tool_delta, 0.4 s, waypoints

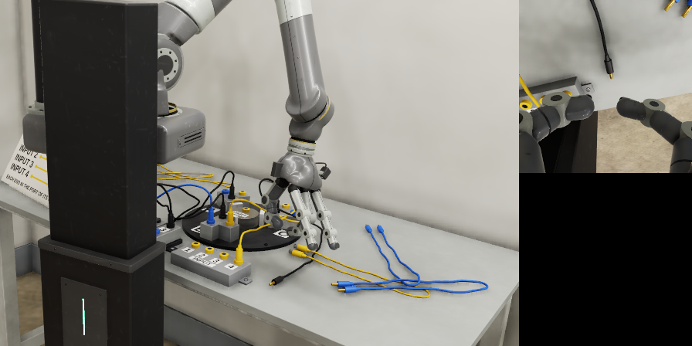R 83 518 1250, -14 98 -15, 60 -3 -80, 23, tips 0 -24 158, 30 125 157, 0 22 160, -30 124 157. Base. Camera 636, 2 30 96, 100 -6 0

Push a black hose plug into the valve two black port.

R512506561493487471499t500500501i500501500m500500500r500500500 B500500500
